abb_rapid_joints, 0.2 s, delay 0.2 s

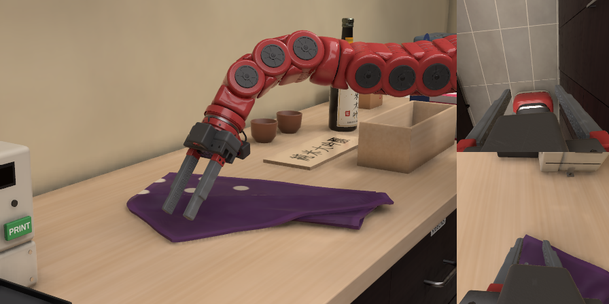R joints 19 24 18 6 39 -24 -46, 707 -594 45, 63 -8 -77, -13 -99 0, 35. L joints 10 34 -22 -2 7 -29 33, 659 -49 46, 0 0 -100, 0 -100 0, 80. Torso joints 652. Camera 1584 57 407, -82 -52 -24, -54 84 1
T_ROB_R: MoveAbsJ [18.7,24.0,18.1,6.1,38.9,-23.6,-46.4], vmax, fine, tool0;
T_ROB_R: g_MoveTo 35.1;
T_ROB_L: MoveAbsJ [9.8,33.6,-21.7,-2.4,7.2,-29.4,32.9], vmax, fine, tool0;
T_ROB_L: g_MoveTo 80.0;
Set_torso [652.0];

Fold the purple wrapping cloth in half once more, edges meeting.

T_ROB_R: MoveAbsJ [19.2,23.9,17.8,6.5,38.6,-23.9,-45.5], vmax, fine, tool0;
T_ROB_L: MoveAbsJ [10.3,33.6,-22.0,-2.2,7.4,-29.7,33.1], vmax, fine, tool0;
Set_torso [637.0];
